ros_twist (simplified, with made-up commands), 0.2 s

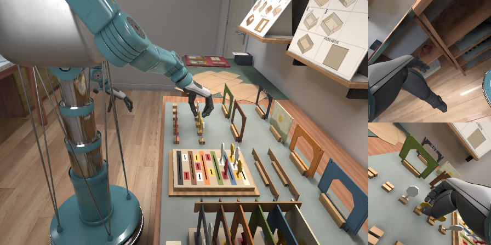R 464 -143 911, 6 -1 -100, 98 -16 6, 15, tips 15 32 125, 21 62 126, 4 62 125. L 144 310 718, -1 0 -100, -100 0 1, 96, tips 15 12 123, 21 -106 124, 4 -106 125. Base. Camera 211 -911 1317, 21 85 -49, 98 -21 5

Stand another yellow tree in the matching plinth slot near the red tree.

right_twist: {linear: {x: 0.000, y: 0.000, z: 0.000}, angular: {x: 0.00, y: 0.00, z: 0.00}}
right_gripper: {position: 0.006}
right_thumb: {thumb_x: 0.000, thumb_y: 0.029, thumb_z: 0.000}
right_index: {index_x: 0.000, index_y: -0.033, index_z: -0.001}
right_middle: {middle_x: 0.000, middle_y: -0.023, middle_z: 0.005}
left_twist: {linear: {x: 0.000, y: 0.000, z: 0.000}, angular: {x: 0.00, y: 0.00, z: 0.00}}
left_gripper: {position: 0.096}
left_thumb: {thumb_x: 0.000, thumb_y: 0.000, thumb_z: 0.000}
left_index: {index_x: 0.000, index_y: 0.000, index_z: 0.000}
left_middle: {middle_x: 0.000, middle_y: 0.000, middle_z: 0.000}
cmd_vel: {linear: {x: 0.000, y: 0.000}, angular: {z: 0.00}}
